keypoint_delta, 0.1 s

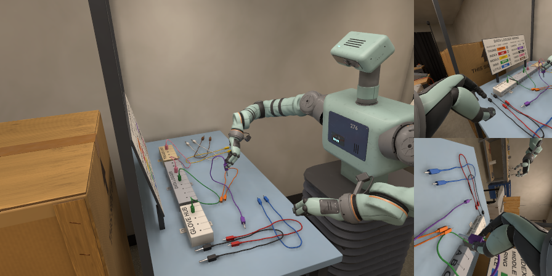R 52 564 1000, -57 82 -9, 16 0 -99, 4, tips 14 27 104, 13 50 105, 6 38 53. L 229 478 580, -20 77 61, 98 21 4, 14, tips 13 -20 104, 13 -58 105, 5 -36 62. Base. Camera 1535, -2 40 92, 100 5 0

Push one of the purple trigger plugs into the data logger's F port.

R495503506502500494500500503t500510497i502489496 L495499506505502500496500500t500500500i500500500m500500500 B518457501
